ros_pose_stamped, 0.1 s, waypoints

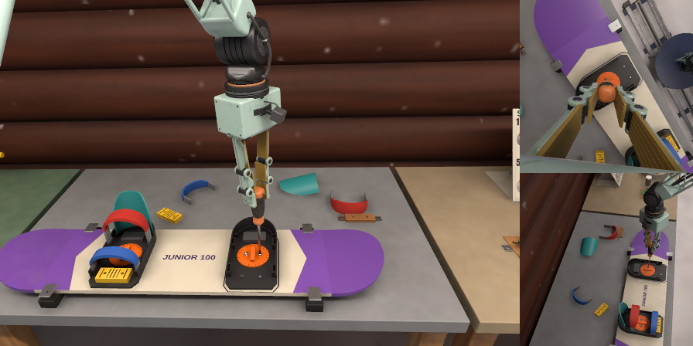R 620 -316 242, -4 -4 -100, -76 65 1, 32. Camera -92 -367 717, 86 5 -51, 4 -100 -3
pose: {position: {x: 0.6200, y: -0.3161, z: 0.2417}, orientation: {x: 0.418, y: -0.908, z: 0.009, w: 0.027}}
gripper: {position: 0.0319}

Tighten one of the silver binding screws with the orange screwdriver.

pose: {position: {x: 0.6211, y: -0.3161, z: 0.2417}, orientation: {x: 0.238, y: -0.971, z: 0.004, w: 0.028}}
gripper: {position: 0.0169}
